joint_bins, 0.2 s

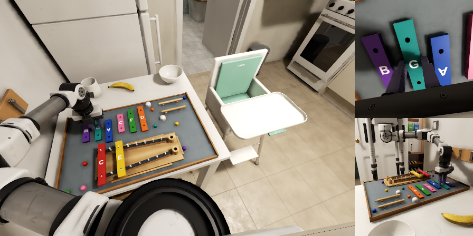R joints -74 95 107 85 83 74 -19, 719 310 37, -1 0 -100, 17 -99 0, 27. Torso joints 611. Base. Camera 244 -11 646, 61 -9 -79, -14 -99 0

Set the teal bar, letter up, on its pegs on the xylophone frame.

126 133 124 132 124 132 127 0 128 128 128 128
